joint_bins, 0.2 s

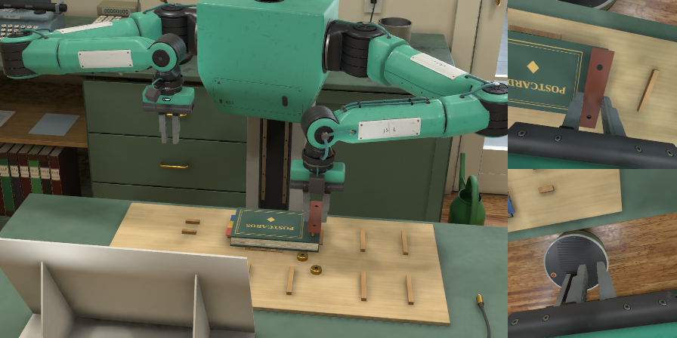R joints 89 43 -80 135 -83 97 82, 381 -142 153, -1 0 -100, 18 -98 0, 15. L joints 86 54 -91 120 86 -88 76, 489 231 71, -1 0 -100, -17 99 1, 27. Torso joints 595. Base. Camera 1910 500 915, -86 -24 -45, -28 96 2

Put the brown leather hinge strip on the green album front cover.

128 128 128 128 128 128 128 35 127 129 128 130 124 130 131 0 128 128 128 128
